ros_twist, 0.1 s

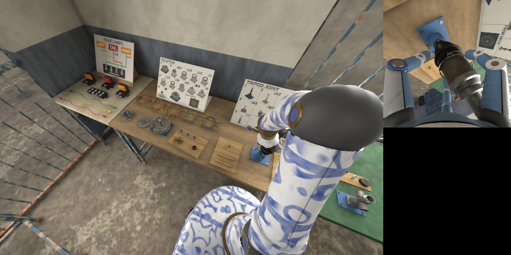R 485 -28 953, 29 -33 -90, 58 -68 44, 78, tips 0 -45 147, 42 23 147, -42 23 147. Base. Camera 7 182 1583, 54 25 -81, 42 -91 0

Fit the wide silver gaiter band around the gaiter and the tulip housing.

twist: {linear: {x: 0.001, y: 0.000, z: -0.020}, angular: {x: 0.00, y: 0.00, z: 0.00}}
gripper: {position: 0.063}
thumb: {thumb_x: 0.000, thumb_y: 0.000, thumb_z: 0.000}
index: {index_x: 0.000, index_y: 0.000, index_z: 0.000}
middle: {middle_x: 0.000, middle_y: 0.000, middle_z: 0.000}
cmd_vel: {linear: {x: 0.000, y: 0.000}, angular: {z: 0.00}}
